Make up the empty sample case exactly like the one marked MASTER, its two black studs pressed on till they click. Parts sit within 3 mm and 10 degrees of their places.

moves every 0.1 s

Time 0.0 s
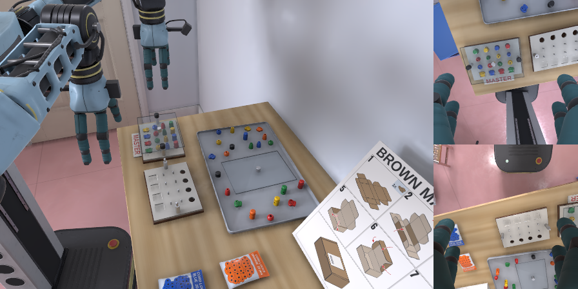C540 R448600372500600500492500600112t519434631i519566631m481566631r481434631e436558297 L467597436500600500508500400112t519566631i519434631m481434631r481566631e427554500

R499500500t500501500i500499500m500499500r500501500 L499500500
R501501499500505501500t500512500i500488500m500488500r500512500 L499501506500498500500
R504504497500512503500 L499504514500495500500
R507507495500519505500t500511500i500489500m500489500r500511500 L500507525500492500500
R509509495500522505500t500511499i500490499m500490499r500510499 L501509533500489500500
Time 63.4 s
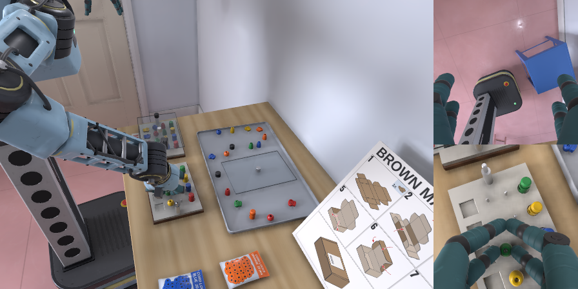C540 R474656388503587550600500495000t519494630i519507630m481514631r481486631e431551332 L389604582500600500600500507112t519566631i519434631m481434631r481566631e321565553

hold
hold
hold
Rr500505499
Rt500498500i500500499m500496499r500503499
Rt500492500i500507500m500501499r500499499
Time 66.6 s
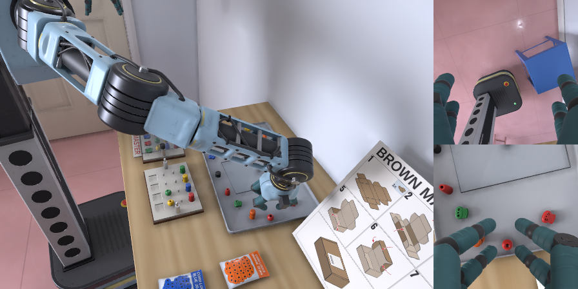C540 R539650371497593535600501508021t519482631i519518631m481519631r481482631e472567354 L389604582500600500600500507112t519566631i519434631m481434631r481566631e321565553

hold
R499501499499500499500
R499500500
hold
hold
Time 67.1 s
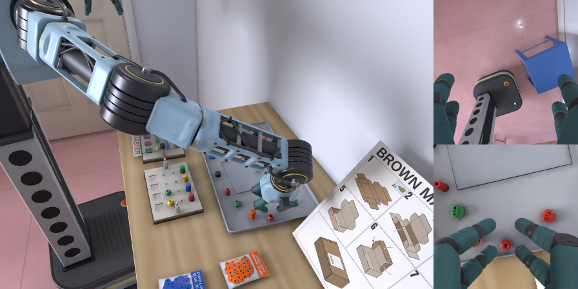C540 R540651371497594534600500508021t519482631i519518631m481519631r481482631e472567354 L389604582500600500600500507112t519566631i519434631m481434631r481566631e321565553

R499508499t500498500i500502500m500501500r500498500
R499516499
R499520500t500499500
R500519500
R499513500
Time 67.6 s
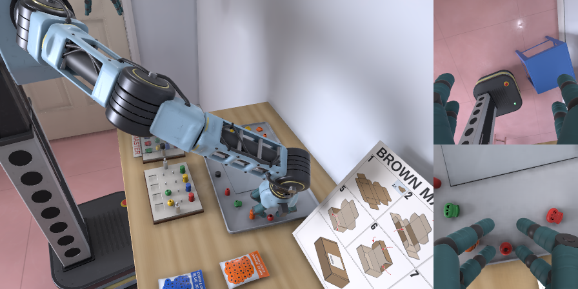C540 R540657371497594534600500509024t519480631i519520631m481520631r481480631e474570357 L389604582500600500600500507112t519566631i519434631m481434631r481566631e321565553

hold
hold
hold
hold
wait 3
R499498500
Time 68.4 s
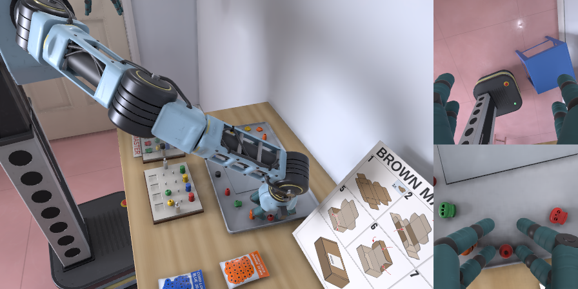C540 R540659371497594534600500508024t519480631i519520631m481520631r481480631e474571357 L389604582500600500600500507112t519566631i519434631m481434631r481566631e321565553

hold
hold
hold
Rt500506500i500495500m500494500r500505500
hold
Rt500506500i500495500m500494500r500505500
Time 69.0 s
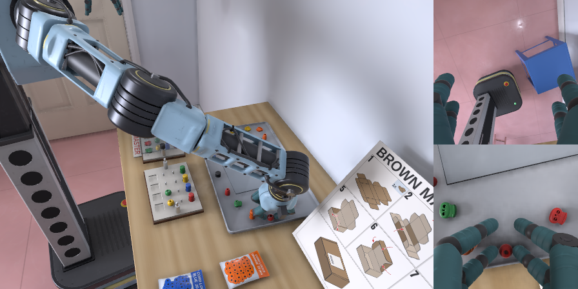C540 R540659371497594534600500508015t519485631i519516631m481515631r481483631e474571357 L389604582500600500600500507112t519566631i519434631m481434631r481566631e321565553

Rt500506500i500495500m500494500r500505500
Rt500506500i500495500m500494500r500505500
Rt500506500i500495500m500499500r500501500
Rt500506500i500495500m500500499r500500499
Rt500505500i500495500r500500499
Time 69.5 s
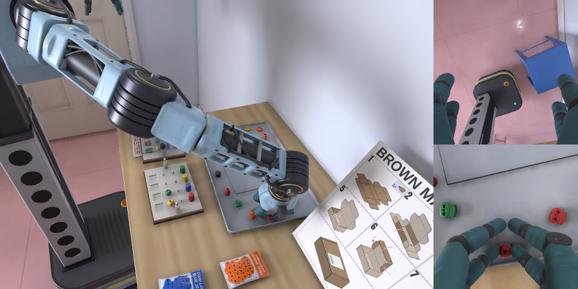C540 R540659371497594534600500508001t519493631i519510631m481514632r481484632e474571357 L389604582500600500600500507112t519566631i519434631m481434631r481566631e321565553

R499499500i500494500
R499493500t500502499i500497499m500495499r500504499
R498485500t500505497i500493496m500490497r500509497
R491473502500496500500t500503498i500496497m500493498r500506498
R480465506500491500500
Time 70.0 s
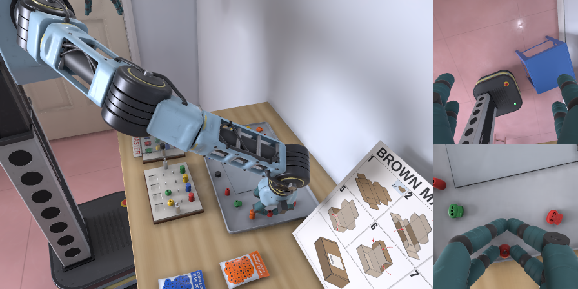C540 R539653372497594534599500511000t519495631i519508631m481512631r481485631e473568355 L389604582500600500600500507112t519566631i519434631m481434631r481566631e321565553

R464467512500487500500
R448476518500484500500
R438486522500482501500
R433492524501481501500
R431496524501481501500
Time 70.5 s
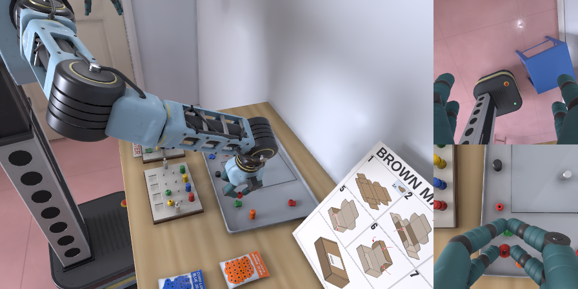C540 R517645379490594531594499533000t519495631i519508631m481512631r481485631e459560342 L389604582500600500600500507112t519566631i519434631m481434631r481566631e321565553

R431498525501481501500e468491482 Le501500500
R430499524501481501500
R430500525501481501500
R430501524501481502500
R431501524501481502500t500502499
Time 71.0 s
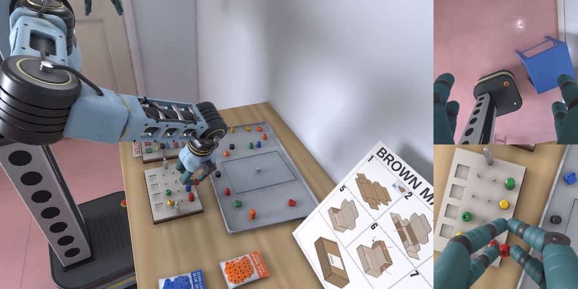C540 R491645389483594528583499555000t519495631i519508631m481512631r481485631e446556335 L389604582500600500600500507112t519566631i519434631m481434631r481566631e321565553

R436504522501482502500
R443508520500484501500
R456515514500487501500i500497498
R471520510501490501500
R484517505
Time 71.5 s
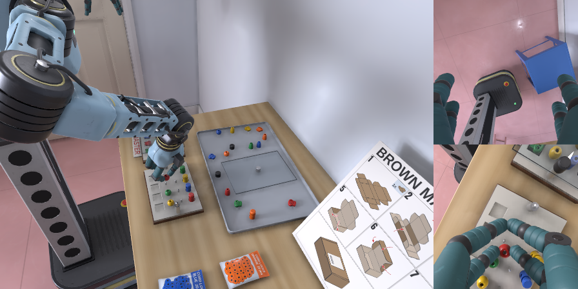C540 R469651397476594523569500572000t519495631i519508630m481512631r481485631e443554334 L389604582500600500600500507112t519566631i519434631m481434631r481566631e321565553

hold
R498503500500499500500
hold
hold
hold
R500502500
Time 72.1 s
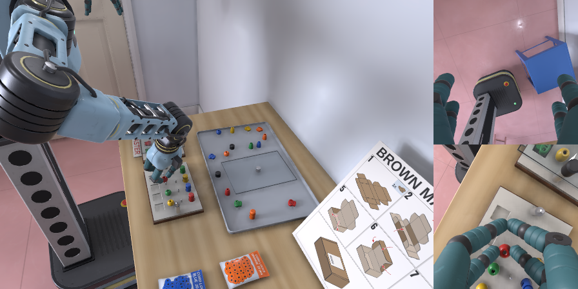C540 R468652397475594523568500574000t519495631i519509630m481512631r481485631e445555335 L389604582500600500600500507112t519566631i519434631m481434631r481566631e321565553

R501503500
R501506500
R501508500
R500509500
R500509500
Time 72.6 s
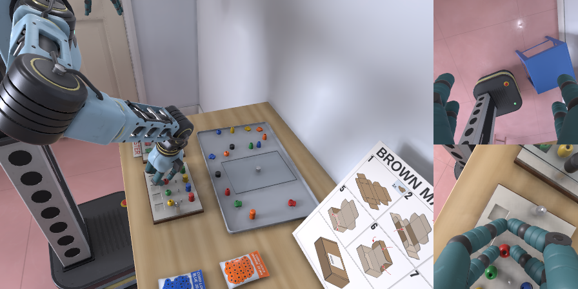C540 R468655397475594523568500574000t519495631i519509630m481512631r481485631e447556335 L389604582500600500600500507112t519566631i519434631m481434631r481566631e321565553

hold
R499503499
hold
hold
hold
hold
Ri500496499
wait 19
Rt500500499i500498499m500495498
Rt500495500i500503500m500499499r500502499
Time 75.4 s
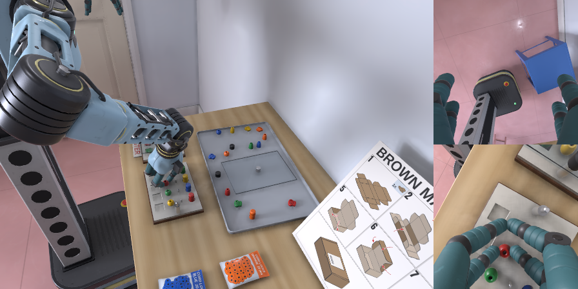C540 R468656397475594523568500573000t519495631i519508631m481512631r481485631e448556336 L389604582500600500600500507112t519566631i519434631m481434631r481566631e321565553

Rt500488501i500509501m500504500r500498500
Rt500487501i500511501m500506500r500497500
Rm500506500r500497500
Ri500504500m500504500
Rt500499500
hold
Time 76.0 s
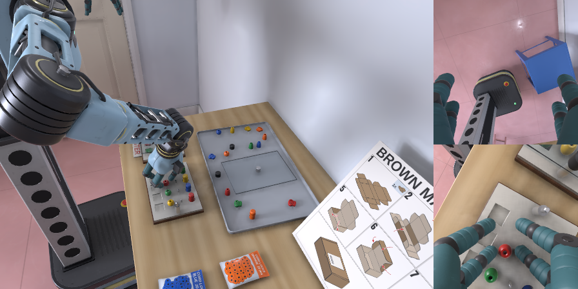C540 R468656397475594523568500573022t519481631i519519631m481519631r481482631e448556336 L389604582500600500600500507112t519566631i519434631m481434631r481566631e321565553

R500497499
R500491499
R501481502m500499500
R505469508501502501500
R512466520501504502500
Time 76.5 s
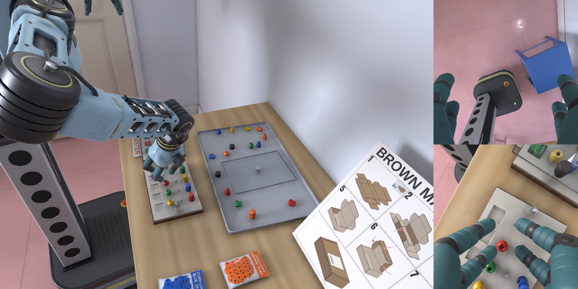C540 R469649398475594524569500573022t519481631i519519631m481518631r481481631e445555335 L389604582500600500600500507112t519566631i519434631m481434631r481566631e321565553

R522473535502507503500
R530483548503509503500
R535492555504510503500
R536496557504510503500
R536498558504511503500e546516532
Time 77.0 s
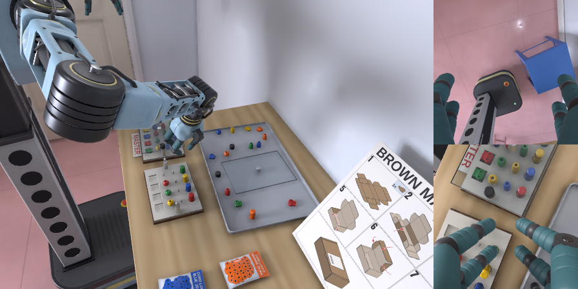C540 R482644419474592530577501563022t519481631i519519631m481518631r481481631e458560341 L389604582500600500600500507112t519566631i519434631m481434631r481566631e321565553

R536499559504511502500e544513536
R536499559505511502500e541512539
R536499558505511502500e537510540
R537499558505511501500
R535501556504511501500
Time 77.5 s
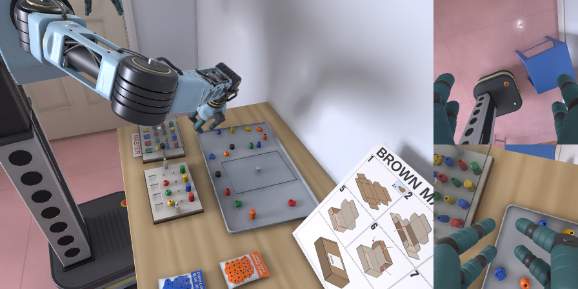C540 R496643441475589538585501552022t519481631i519519631m481518631r481481631e476565358 L389604582500600500600500507112t519566631i519434631m481434631r481566631e321565553

R532505552504510501500
R526512542504508501500
R517520527503506500500
R509522514502504499500
R503516505
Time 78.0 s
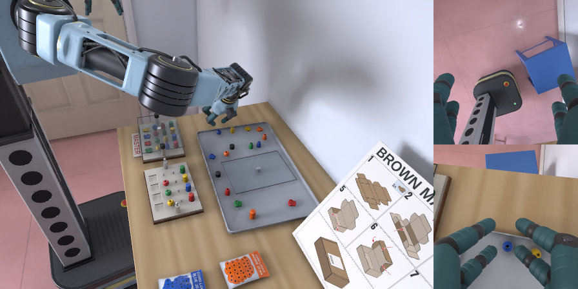C540 R507650457478587545590501543022t519481631i519519631m481518631r481481631e483571372 L389604583500600500600500507112t519566631i519434631m481434631r481566631e321565553

hold
hold
R500501499
hold
R500501499t500499500i500501500m500502500r500498500
R500507499501501500500
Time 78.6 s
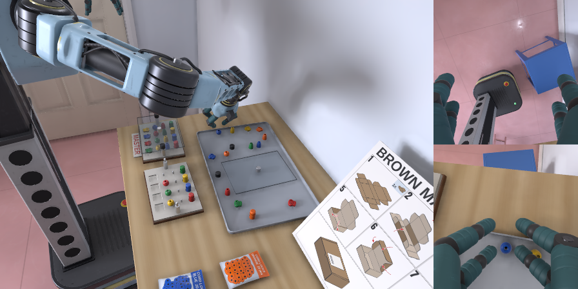C540 R507651458479587545591500542022t519481631i519519631m481518631r481481631e483572372 L389604582500600500600500507112t519566631i519434631m481434631r481566631e321565553

R500515499r500499500
R500519499
R499519499
R499513499
R499507499
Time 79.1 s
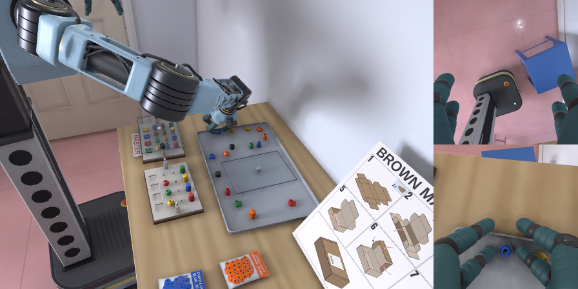C540 R507658458479586546591500541024t519480631i519520631m481520631r481480631e483575374 L389604582500600500600500507112t519566631i519434631m481434631r481566631e321565553

hold
hold
hold
Rt500506500i500494500m500494500r500505500
hold
Rt500506500i500494500m500494500r500505500
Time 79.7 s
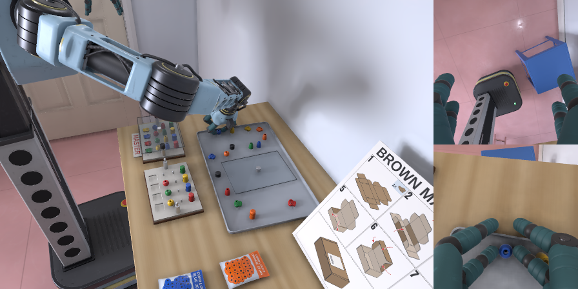C540 R507658458479586546591500541014t519485631i519515631m481516631r481484631e483576374 L389604582500600500600500507112t519566631i519434631m481434631r481566631e321565553

Rt500506500i500494500m500494500r500505500
Rt500506500i500494500m500494500r500505500
Rt500506500i500494500m500499500r500500499
Rt500506500i500494500m500500499r500500499
Rt500501499i500498499m500496498r500503499
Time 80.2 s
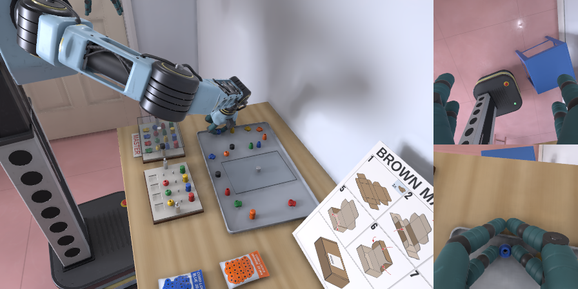C540 R507658458479586546591500541000t519493632i519508632m481514632r481484631e483576374 L389604582500600500600500507112t519566631i519434631m481434631r481566631e321565553

R500497499t500503498i500495497m500490497r500509498
R500490499t500505496i500491495m500486495r500513496e502492499
R499478499
R499462499500499500500t500502500i500497499m500493498r500507498
R493457490500496500500t500501500
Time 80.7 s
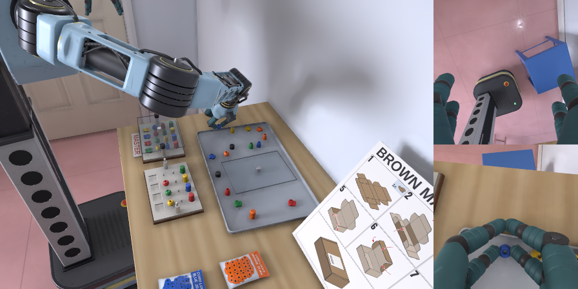C540 R507650457479586546591500542000t519494630i519506630m481513632r481485631e483572372 L389604582500600500600500507112t519566631i519434631m481434631r481566631e321565553

R481464475500491500500
R468476460500487500500t500502499
R461488449500484500500
R457495444500483501500
R456499443500483501500
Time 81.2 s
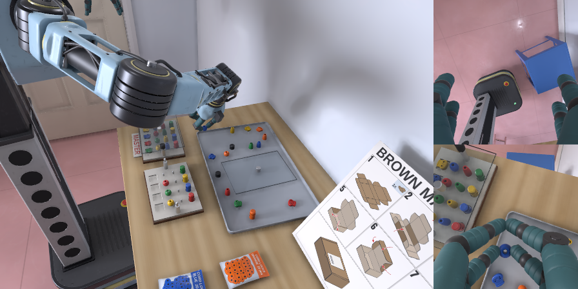C540 R493642440472587541581499558000t519494630i519507630m481513632r481485632e475566357 L389604582500600500600500507112t519566631i519434631m481434631r481566631e321565553

R455500443500483501500
R455500443499483501500
R455500442499483501500
R455500442499483501500
R458503445500483501500
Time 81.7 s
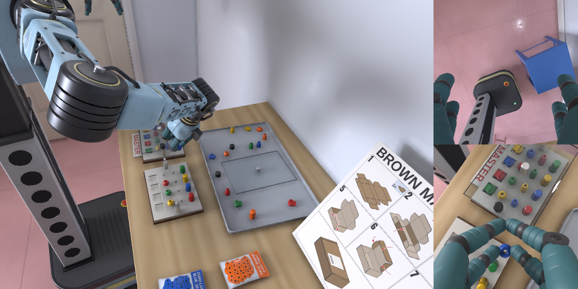C540 R475642416463587533566499575000t519494630i519507630m481513632r481485632e459560342 L389604582500600500600500507112t519566631i519434631m481434631r481566631e321565553

R463510452500484501500
R471518463500487501500
R482526477
R491526489499496501500
R497518496
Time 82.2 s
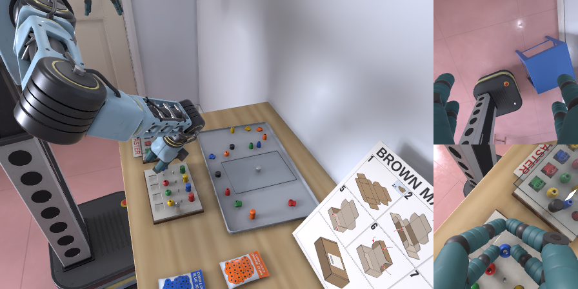C540 R465651404458586528555499584000t519494630i519507630m481513632r481485632e453558338 L389604582500600500600500507112t519566631i519434631m481434631r481566631e321565553

hold
hold
R499500499
hold
hold
R500501500
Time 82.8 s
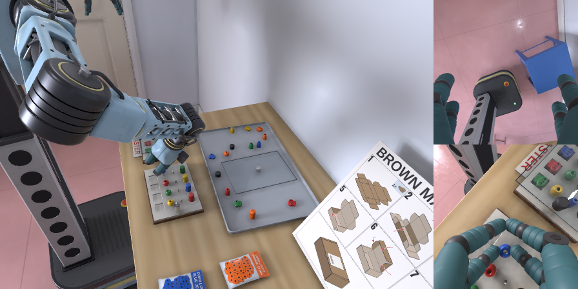C540 R465652404458587527554500584000t519494630i519507630m481513632r481485632e454559339 L389604582500600500600500507112t519566631i519434631m481434631r481566631e321565553

R501503500
R500505500
R500507500
R500509500
R500509500
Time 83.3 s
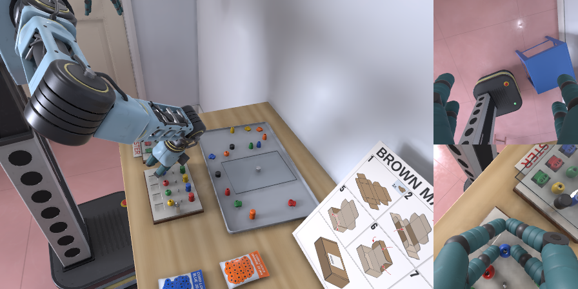C540 R466654404458586527554500584000t519494630i519507630m481513632r481485632e455560339 L389604582500600500600500507112t519566631i519434631m481434631r481566631e321565553

hold
R499503499
hold
hold
hold
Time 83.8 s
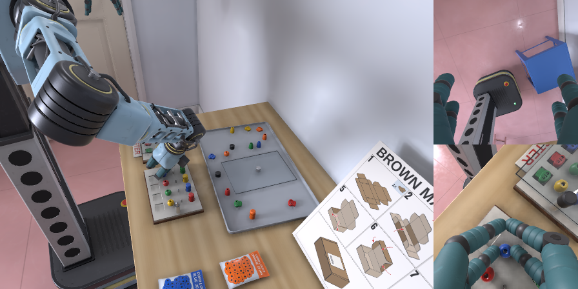C540 R466656404458587527554500584000t519494630i519507630m481513632r481485632e456560340 L389604582500600500600500507112t519566631i519434631m481434631r481566631e321565553

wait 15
Ri500497499r500506498
Rt500498500i500501500m500496498r500504499
Rt500492500i500508500m500502498r500499499
Rt500489500i500511500m500505499r500496499
Rm500505499
R500500500t500495501m500504500r500497500
Rm500502500
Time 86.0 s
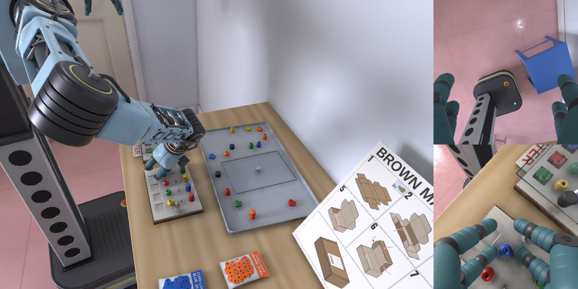C540 R466656404458587527554500584018t519483631i519517631m481518631r481482631e456560340 L389604582500600500600500507112t519566631i519434631m481434631r481566631e321565553

hold
R499499500
R499493500
R501484501
R507473507500502500500
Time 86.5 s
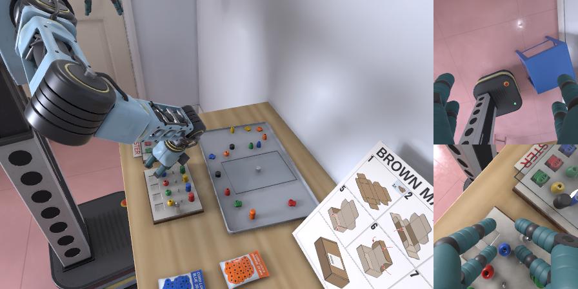C540 R466653405458587527554500584020t519482631i519518631m481519631r481481631e455560339 L389604582500600500600500507112t519566631i519434631m481434631r481566631e321565553

R514466515500505500500
R526471528500507500500
R537479540500508500500
R545489548500509501500e539514526
R548494551500510500500e542513533
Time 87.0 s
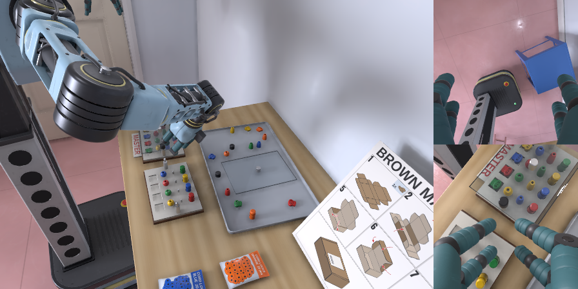C540 R479643419461586531563501578020t519482631i519518631m481519631r481481631e461561343 L389604582500600500600500507112t519566631i519434631m481434631r481566631e321565553

R548497552500510500500
R548498552500510499500
R548499552501510499500
R548500552501510499500
R548501552501511499500e530509548
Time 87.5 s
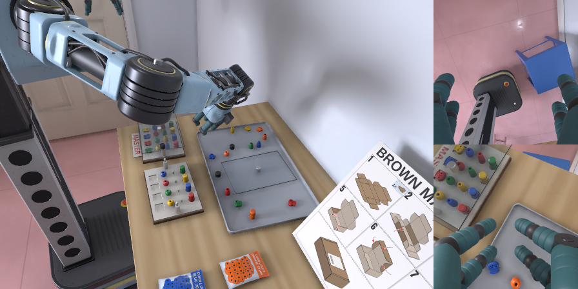C540 R498643438464586536572501569020t519482631i519518631m481519631r481481631e477567360 L389604582500600500600500507112t519566631i519434631m481434631r481566631e321565553

R547502551500510498500
R544505548500510498500
R539509542500509498500
R528516530500508499500
R518520518
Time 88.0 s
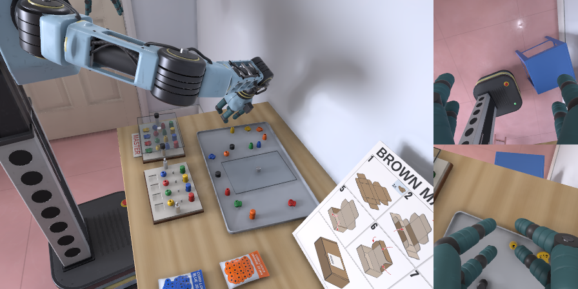C540 R517647458469586540581501559020t519482631i519518631m481519631r481481631e486571381 L389604583500600500600500507112t519566631i519434631m481434631r481566631e321565553

R508517508500504498500
R503510502501502498500
hold
hold
R500500499
Rm500499500r500501500
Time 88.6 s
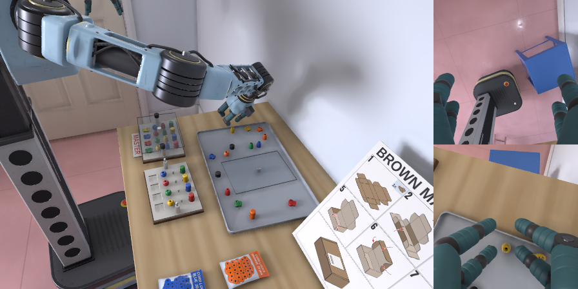C540 R518650460472587541582500557020t519482631i519518631m481519631r481481631e487574384 L389604582500600500600500507112t519566631i519434631m481434631r481566631e321565553

R500505499
R500514499
R500520499
R500521499
R499516499
